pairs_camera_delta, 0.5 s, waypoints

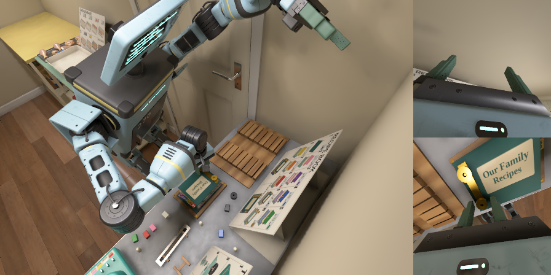R -17 130 870, 12 63 77, -82 49 -27, 36. L 256 -198 415, 49 82 -31, -69 14 -71, 110. Base. Camera 811, -12 -63 -77

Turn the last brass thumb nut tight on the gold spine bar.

R: position x=+0 y=+1 z=+0 rotation rx=-7.4 ry=-39.7 rz=-48.2 | L: position x=+0 y=+0 z=+0 | base forward=+0 left=+0 turn_left=+0.0
